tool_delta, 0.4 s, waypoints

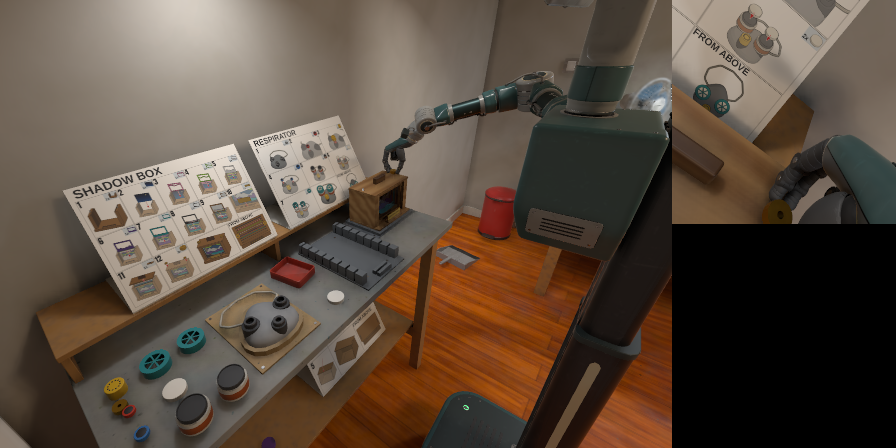R 203 439 1170, 0 100 0, -76 0 65, 21, tips 16 29 124, 23 64 125, 7 64 125, -10 40 64, -21 39 58. Base. Camera 1447, -2 50 87, 100 4 0

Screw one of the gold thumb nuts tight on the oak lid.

R500500500500500563483t500516496i499491498m500492497r500500494l501502496 B500500500
